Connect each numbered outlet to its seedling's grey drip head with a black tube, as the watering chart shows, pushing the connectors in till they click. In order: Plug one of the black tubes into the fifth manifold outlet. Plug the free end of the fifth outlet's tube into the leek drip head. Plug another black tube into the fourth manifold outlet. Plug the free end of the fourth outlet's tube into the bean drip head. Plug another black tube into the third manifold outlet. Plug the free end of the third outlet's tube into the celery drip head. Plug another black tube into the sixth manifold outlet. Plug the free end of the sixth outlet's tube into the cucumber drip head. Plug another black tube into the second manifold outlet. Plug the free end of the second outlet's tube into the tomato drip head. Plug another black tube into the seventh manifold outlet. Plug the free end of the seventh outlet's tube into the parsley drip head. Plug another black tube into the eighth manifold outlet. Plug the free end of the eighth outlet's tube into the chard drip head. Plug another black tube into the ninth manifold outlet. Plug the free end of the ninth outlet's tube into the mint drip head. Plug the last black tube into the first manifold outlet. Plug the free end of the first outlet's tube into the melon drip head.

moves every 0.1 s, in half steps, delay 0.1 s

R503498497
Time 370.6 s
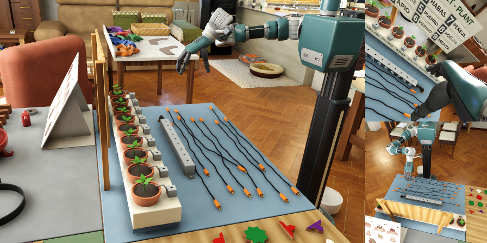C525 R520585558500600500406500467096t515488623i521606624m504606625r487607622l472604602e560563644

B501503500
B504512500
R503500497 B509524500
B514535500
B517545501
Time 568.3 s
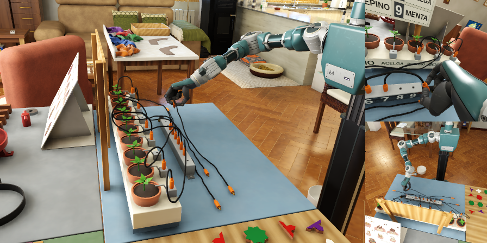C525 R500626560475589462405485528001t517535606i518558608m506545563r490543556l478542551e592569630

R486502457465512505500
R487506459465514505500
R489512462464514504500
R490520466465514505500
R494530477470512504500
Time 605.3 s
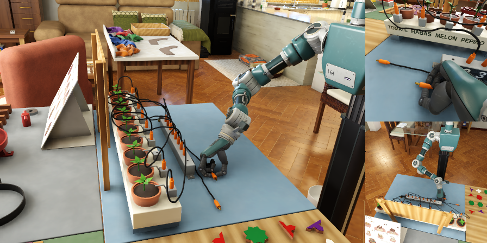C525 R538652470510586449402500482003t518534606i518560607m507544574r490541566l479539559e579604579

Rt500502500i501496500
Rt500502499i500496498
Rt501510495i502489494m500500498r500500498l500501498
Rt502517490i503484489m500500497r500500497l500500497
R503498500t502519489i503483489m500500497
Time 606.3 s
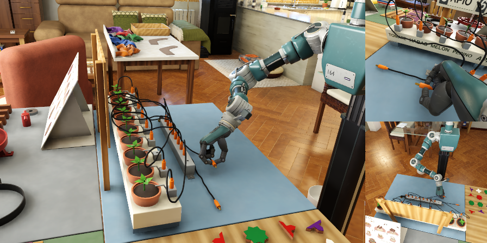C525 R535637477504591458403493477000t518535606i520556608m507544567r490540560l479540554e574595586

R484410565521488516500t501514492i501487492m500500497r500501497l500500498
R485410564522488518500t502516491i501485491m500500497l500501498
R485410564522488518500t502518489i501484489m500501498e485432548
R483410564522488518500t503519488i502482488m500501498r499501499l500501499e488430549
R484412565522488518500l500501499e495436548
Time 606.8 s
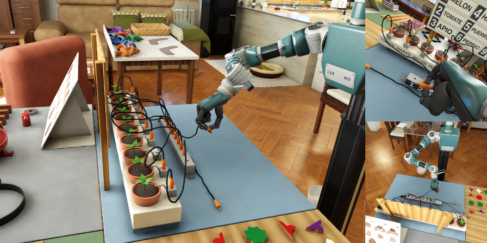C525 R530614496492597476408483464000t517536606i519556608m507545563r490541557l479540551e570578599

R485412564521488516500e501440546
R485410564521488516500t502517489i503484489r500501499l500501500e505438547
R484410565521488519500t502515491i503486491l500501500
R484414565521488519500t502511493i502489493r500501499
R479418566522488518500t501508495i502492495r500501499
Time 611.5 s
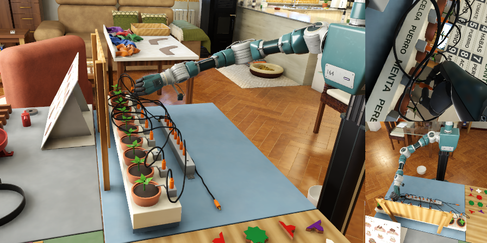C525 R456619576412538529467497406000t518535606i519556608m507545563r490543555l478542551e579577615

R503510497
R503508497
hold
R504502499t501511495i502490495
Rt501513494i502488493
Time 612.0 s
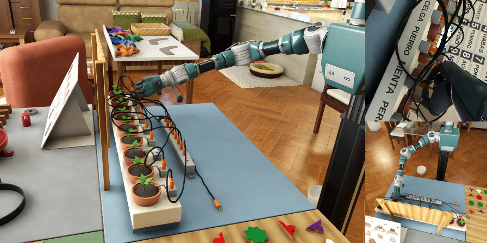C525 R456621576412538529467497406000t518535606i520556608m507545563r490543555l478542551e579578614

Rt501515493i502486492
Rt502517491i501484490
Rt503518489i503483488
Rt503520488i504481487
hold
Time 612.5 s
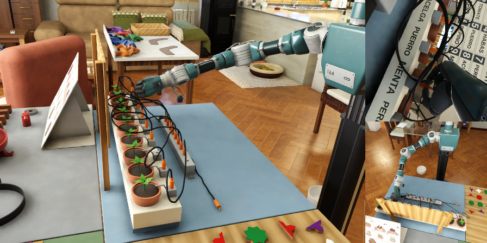C525 R456621576412539529467497406000t517536606i519556608m507545563r490543555l478542551e579578614

hold
R503504500
R504508502
R505514503500498500500
R505516503500496500500
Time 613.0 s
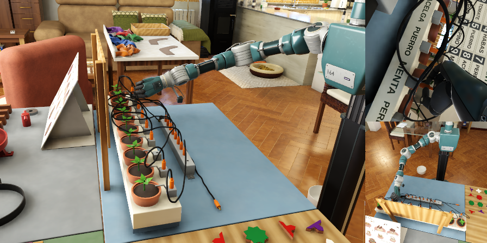C525 R456622576412538528468497405000t517536606i519556608m507545563r490543555l478542551e579578614

R505516503502490499500
R505518503502482499500
R504518505502478499500
R504520505502478499500
R505520506502480499500
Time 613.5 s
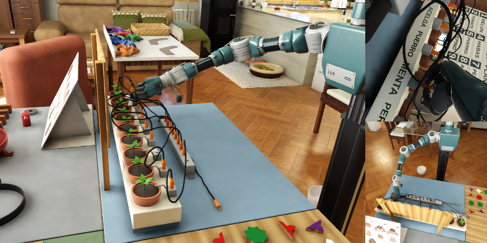C525 R456623576409538515483496402000t516537606i518557608m507545563r490543555l478542551e576571613

R507520505502482499500
R505514503502488499500
hold
hold
R506504501
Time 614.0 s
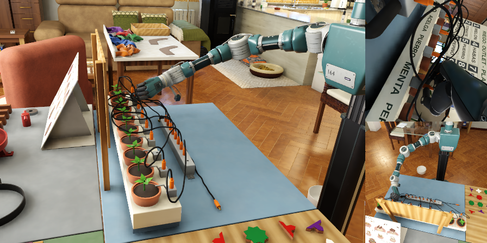C525 R456624576408538506491496400000t516537606i518557609m507545563r490543555l478542551e574569612

R506496498500500500500t503514492i503485490m500500502r500499502l500499501
Rt502503497i501497496m500499507r500499504l501499502
R509494498t501494501i499506499m500499507r500496507l501498507
R527484498t501493500i499508499m500500506r500498508l500498505
R546464493499502498500t500492501i498508500m499500506l500499503
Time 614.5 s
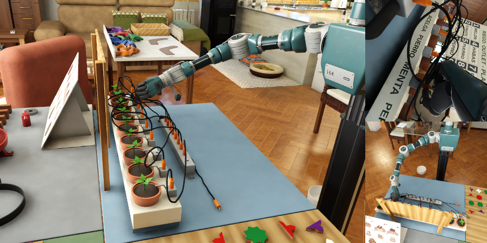C525 R458622576408538506491496400005t517532606i518561607m507544570r490540563l479540556e576568615

R552434494494506492500t500496500l500500502
R546412490487508485500t500499500i500501500m500500502r500500502
R538414484485510481500i500499500m500500501r500500501
R532426476483512480500l500500501
R532442460482514478500
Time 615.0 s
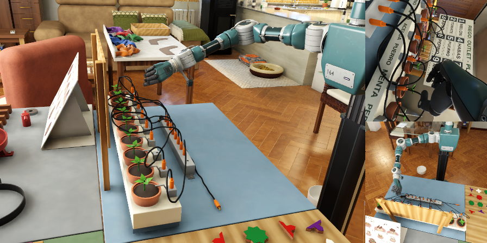C525 R469604573414551509482488402010t518529606i517565608m506543574r490540566l478540558e583550626

R539456437480514475500
R545474416480514475500l501500501
R546488405480514475500
R545500401481514477500
R545502398481514477500
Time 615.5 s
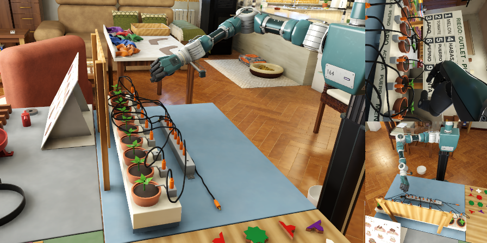C525 R481598552429570509465476409010t518529606i517565608m506543574r490540566l479540559e580541623

R547504399481514477500
R547502399481514477500e467498460
R545504398481514477500
R544502399482514478500
R545504401482514478500
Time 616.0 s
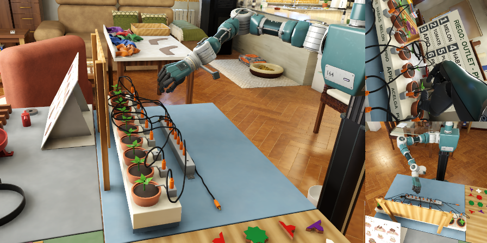C525 R493600525447585504448471420010t518529606i517565608m506543574r490540566l479540559e571542612

R544504402481514477500
R545508401481512477500e467510444
R545514401481512477500e468510439
R545520403481514477500e469518435
R543526405481514477500e472526435
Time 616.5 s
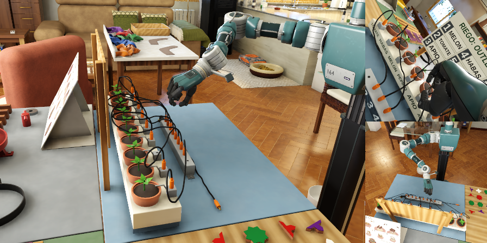C525 R506604499467594493432471433010t518529606i517565608m506543574r490540566l479540559e562545596

R543532408482514478500
R541538409482514478500
R540542410481514480500e484540430
R540544410479514478500
R541544412481514477500
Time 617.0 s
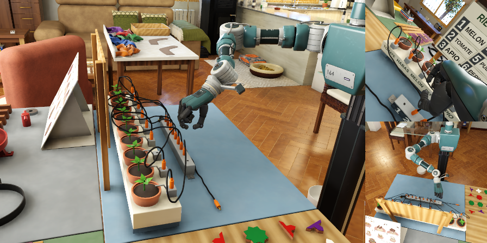C525 R517615474486597480418477447010t518529606i517565608m506543574r490540566l479540559e557555578

R541546412482514478500
R541546412482514478500e504550429
R541546412482514478500e508546428
R540546413481514480500e514550429
R541550414481514480500e520556429
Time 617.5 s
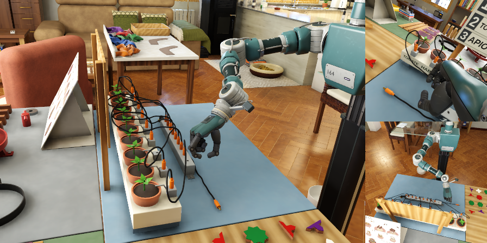C525 R528627450502594465409488461010t518529606i517565608m506543574r490540566l479540559e559568558

R538556420482514478500e526558432
R534562431482512478500e530558439
R525564451484510484500e530552457
R513558479490508490500e522542477
R505540496493504495500
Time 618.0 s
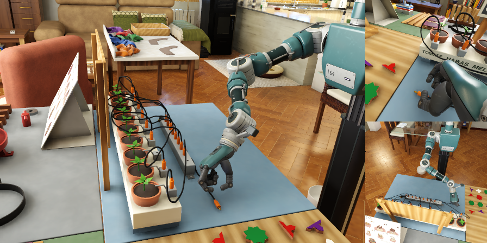C525 R536642434514586452404499472010t518529606i517565608m506543574r490540566l479540559e566582545

R501520502497502497500
hold
hold
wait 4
R501500502
hold
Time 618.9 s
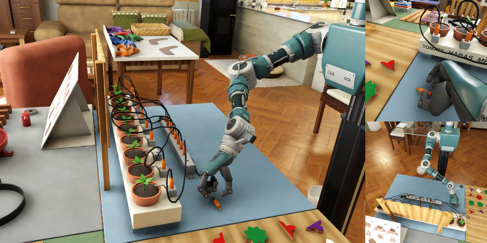C525 R536645434514586451404500473010t518529606i517565608m506543574r490540566l479540559e567584545

hold
hold
R503510500
R503520500
R503526500
R503526500
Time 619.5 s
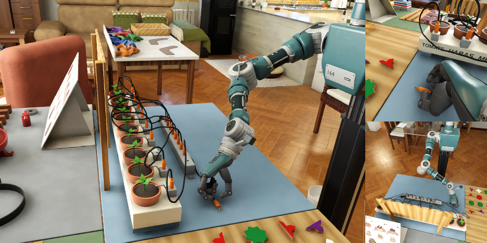C525 R536648435515586451404501473010t518529606i517565608m506543574r490540566l479540559e568586545

R504524499
R503518500
R502508499
hold
hold
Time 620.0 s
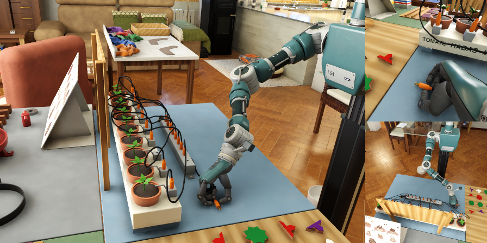C525 R536652435514586450404500473010t518529606i518565607m506543574r490540566l479540559e569588544

hold
Rt500505500i501496500
hold
Ri500496500
Ri500496500
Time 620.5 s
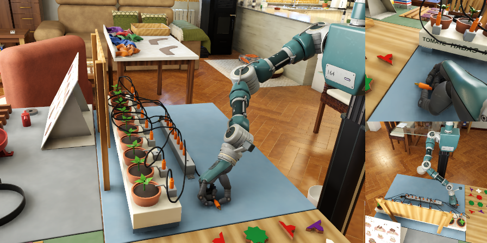C525 R536652434514586450404500473005t518533606i518562607m506543574r490540566l479540559e569588544

Ri500496501
Rt499502501i500496501
Rt499500500i500496500
Rt500503498i501497498
Rt501511494i502489494m500500497r500500497l500500498
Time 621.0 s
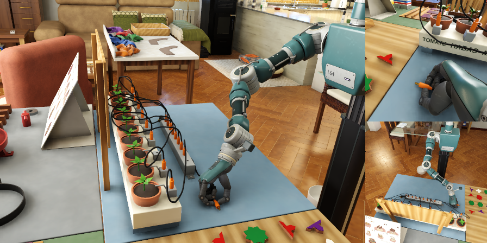C525 R536652434514586450404500473002t518534606i518558608m506543574r490540566l479540559e569588544

Rt502518490i504484490
R503490503504498505500t502519489i504483489m500500497r500500497l500500497
R503468503509496508500m500500497r500500497
R499450506516492513500t502517490i504484490m500500497r500500497l501501498e479456497
R496448514522490518500t501513493i503488493m500500497r500500497l501501498
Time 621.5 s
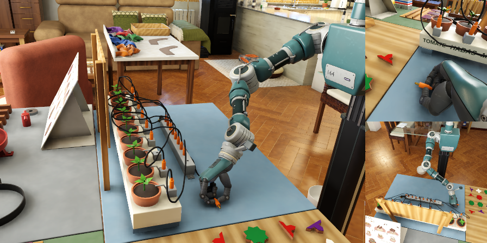C525 R536648435512588454404498471000t518536606i519557607m506544570r490540562l479540556e567583544

R492452519527488520500t501512493m500500497r500500497l500501498
R491456520528488521500t501511494i503489494m500500497l500500498
R491458520528488521500t501509495i502491495m500500497r500501497l500500498
R494458521528488521500t500508496m500500497l500501498
R492460522528488521500t501509495l500501498e488452495
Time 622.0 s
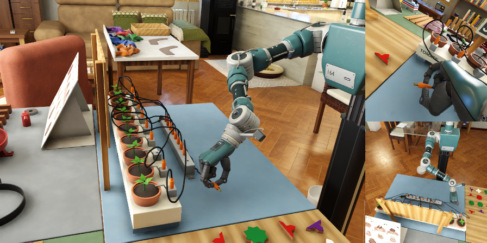C525 R532637441498597477410488459000t517535606i522556608m506544565r490541558l479541553e562571544

R491462523528488521500i500492495m500501498r500501499e489452493
R490466526528488521500e492460496
R489472527528488521500m500501499r499501499e493464495
R489476530526488522500r499501499e494468499
R489480530526488522500e496470501
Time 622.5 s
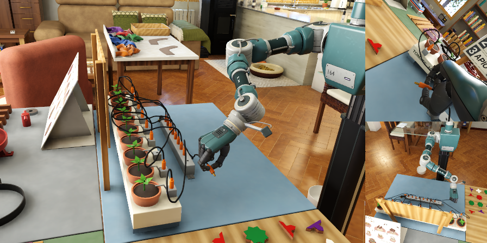C525 R528628449479598501418483445000t517536606i520556608m506545563r490542556l478542551e560560544

R487484534528488521500e496472501
R485490536529488523500e497478503
R485494538529488523500e497480503
R485496538528488521500e497478503
R483498540528488521500
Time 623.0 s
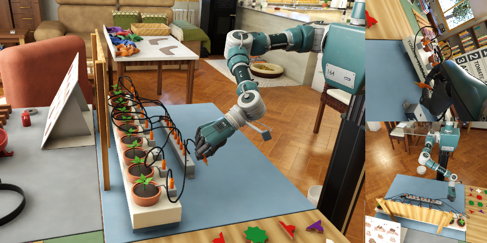C525 R523625460458588521429482432000t517536606i520556608m506545563r490542556l478542551e559553545

R485498541528488521500
R485500541528488521500
R485500541528488521500e497508513
R483502540528488521500t503509495r500501500e498520525
R483506540528488521500e498526523
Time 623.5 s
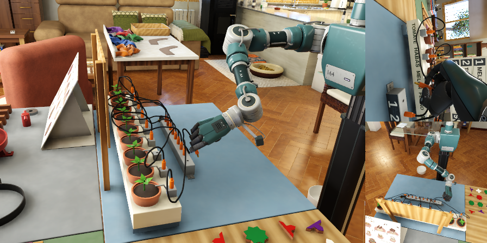C525 R517624472439571535441488421000t518536606i520556608m506545563r490542556l478542551e558553549

R485514538526488522500e499520514
R488522533525490521500e501520507
R494528521522490518500t500509496i501491495e503524497
R499540508517492514500e506540495
R503536500510496510500e507544496
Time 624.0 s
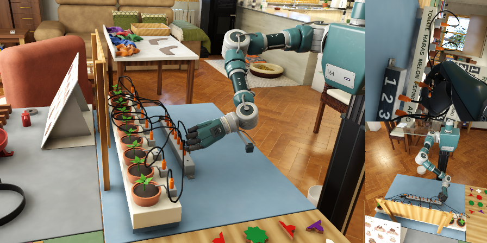C525 R513629480424550541451496413000t519536606i519556608m506545563r490543556l478542551e558560551

R502516499
hold
hold
hold
hold
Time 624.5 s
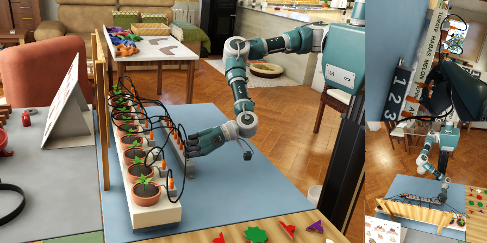C525 R513632480422546542452497413000t518536606i519556608m506545563r490543556l478542551e559563551

hold
R503502500504500505500
R504504499506500508500e505520496
R504506499509500511500e508530494
R503504500511500514500
R503508497509500511500e508524491
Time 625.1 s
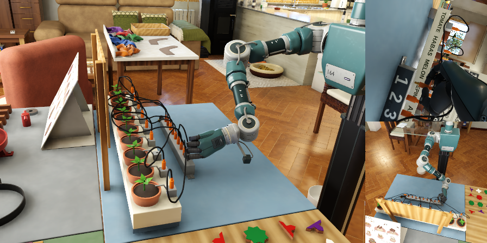C525 R513633480419538544452499412000t518536606i519556608m506545563r490543556l478542551e560567549

R503510497505500506500e507528499
R503510500e505524503
R501508502e505520506
hold
Rt501511495i502489494
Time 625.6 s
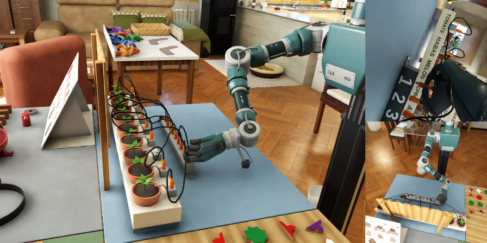C525 R513635480418535545452500413000t518536606i519557608m506545563r490543556l478542551e561572550

Rt501513493i502487492
Rt502515492i501485490
Rt502516490i499482487
Rt503515492i502484489r500500499
Rt503510495i503489493m500501499r500501499l500501499
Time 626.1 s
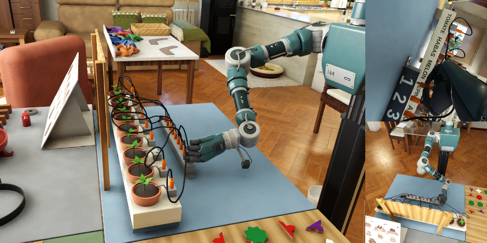C525 R513635480418535545452500412000t517537606i519557608m506545563r490543556l478542551e561572550

Rt503508496i502490494
R506504501t502509495i500489493
R508510504t502511494i497486490m500499501l500499500
R508512504500496500500t503513493i500485490r500499500
R508516504500492500500t503515491i501483488
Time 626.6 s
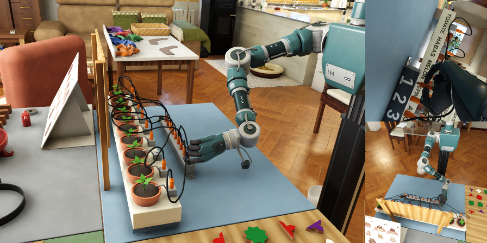C525 R513636480417534544452499412000t517537606i519557608m506545563r490544555l478542550e561573550

R507514505500486500500t504517490i503482488
R504512505502482499500t504518489i504481486
R504512505502480499500
R505514506502478499500i504480486
R507514505502480499500t505518489
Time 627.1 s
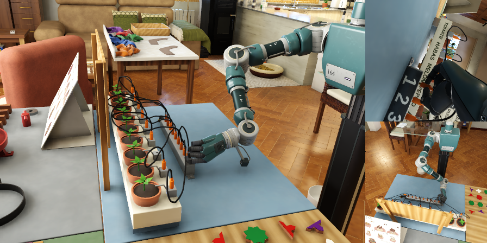C525 R513637480411534531467498406000t516537606i518557608m506545563r490543556l478542551e560571556

R505514506502484499500
R504514505502490499500
hold
hold
hold
R504514505502506499500
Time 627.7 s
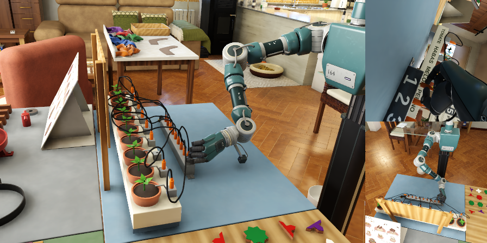C525 R513637480409534524474498403000t516537605i518557608m506545563r490543556l478542551e559570559

R504516505502512499500
R504516505502514499500e505510481
R504516505502514499500
R504512505503512500500
R504512505503512500500
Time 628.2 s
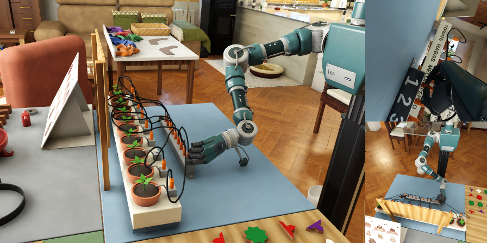C525 R513638480412534532465498406000t516537606i518557608m506545563r490543556l478542551e560572555

R502512506502508499500
hold
hold
R503504503t503509496i502489494
R503498500500500500500t500499500i500499500
